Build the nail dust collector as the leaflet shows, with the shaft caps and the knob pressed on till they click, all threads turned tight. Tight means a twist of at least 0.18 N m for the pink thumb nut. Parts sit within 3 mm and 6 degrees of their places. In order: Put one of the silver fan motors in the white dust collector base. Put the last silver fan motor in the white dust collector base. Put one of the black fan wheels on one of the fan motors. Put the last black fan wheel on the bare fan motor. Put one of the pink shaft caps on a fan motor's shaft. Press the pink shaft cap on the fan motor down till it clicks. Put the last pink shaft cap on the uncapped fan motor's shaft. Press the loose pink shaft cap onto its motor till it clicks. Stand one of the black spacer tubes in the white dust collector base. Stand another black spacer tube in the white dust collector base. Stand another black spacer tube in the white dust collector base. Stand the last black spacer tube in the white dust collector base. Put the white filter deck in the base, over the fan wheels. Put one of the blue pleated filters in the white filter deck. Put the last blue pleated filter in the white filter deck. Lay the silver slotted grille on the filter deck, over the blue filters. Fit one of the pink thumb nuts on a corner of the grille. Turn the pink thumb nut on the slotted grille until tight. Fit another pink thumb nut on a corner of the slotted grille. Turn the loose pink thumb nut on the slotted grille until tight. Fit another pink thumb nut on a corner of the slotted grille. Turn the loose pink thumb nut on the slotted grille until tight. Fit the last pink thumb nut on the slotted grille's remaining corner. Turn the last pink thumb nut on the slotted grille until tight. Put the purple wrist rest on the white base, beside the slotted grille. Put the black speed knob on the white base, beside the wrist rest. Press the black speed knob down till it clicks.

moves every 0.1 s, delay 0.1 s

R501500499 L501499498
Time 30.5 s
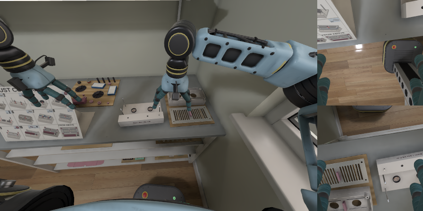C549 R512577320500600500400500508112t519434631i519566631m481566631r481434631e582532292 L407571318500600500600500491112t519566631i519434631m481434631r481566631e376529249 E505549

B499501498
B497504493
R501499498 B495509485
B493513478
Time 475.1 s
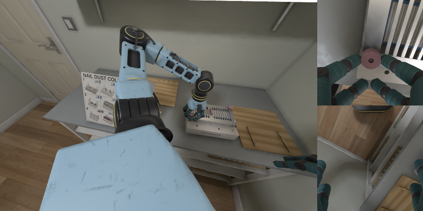C549 R586576253500600500470500595112t519434631i519566631m481566631r481434631e586532177 L545619334500600492600500497024t518521631i519481631m481489628r481509629e475536354 E572549

Lt500502500m500491502r500511502
Lm500493502r500507501
Lt500498500r500504501
hold
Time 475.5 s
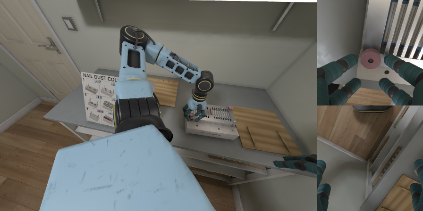C549 R586576253500600500470500595112t519434631i519566631m481566631r481434631e586532177 L545619334500600491600500497033t518525631i519476631m481478630r481522631e475536355 E572549

hold
L502499499500476500500
L506499501500451500500m500499500
L508499502500433500500e503493499
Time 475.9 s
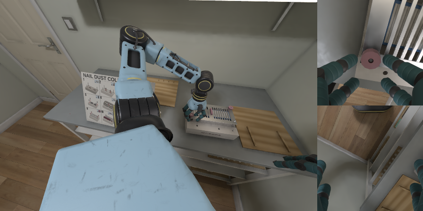C549 R586576253500600500470500595112t519434631i519566631m481566631r481434631e586532177 L546619334502600492598500519032t518524631i519476631m481477631r481524631e475536354 E572549

L509499504500427500500e505489498
L508499506500425500500e504488498
L506499508500424499500e504489497
L504499509500424499500e504489497
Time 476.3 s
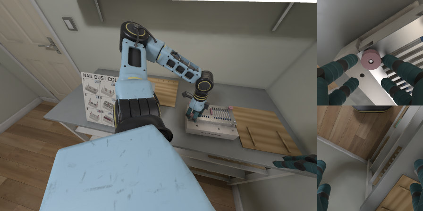C549 R586576253500600500470500595112t519434631i519566631m481566631r481434631e586532177 L548619336507600495560500580032t518524631i519476631m481476631r481524631e476533354 E572549

L501499510500424500500e506488497
L499499510500424500500e508486496
L496499510500423500500
L494499509500424500500
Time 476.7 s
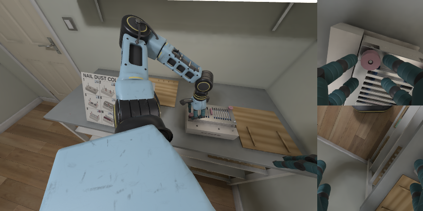C549 R586576253500600500470500595112t519434631i519566631m481566631r481434631e586532177 L549619340508600502477500597032t518524631i519476631m481476631r481524631e478529353 E572549

L492499508500424500500
L490499506501424500500e507489496
L489499504501424500500e508489496
L489499501501424500500e508489496
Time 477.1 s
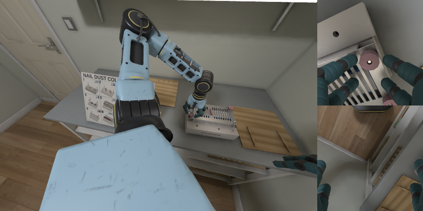C549 R586576253500600500470500595112t519434631i519566631m481566631r481434631e586532177 L546619343503600508406500535032t518524631i519476631m481476631r481524631e480524351 E572549

L488499499500424500500e507490496
L488499497500424499500e507491496
L489499495500424499500e506491496
L490499492500424500500e507491496
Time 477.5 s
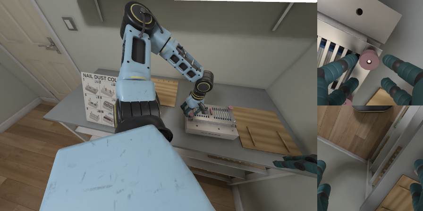C549 R586576253500600500470500595112t519434631i519566631m481566631r481434631e586532177 L543619343497600508408500461032t518524631i519476631m481476631r481524631e482522350 E572549

L492499491500428500500t500495500i500505500m500504500r500495500e507492496
L494499493500448500500
L497500495500471500500t500495500i500505500m500504500r500495500
Lt500496500i500502500m500504500r500496500
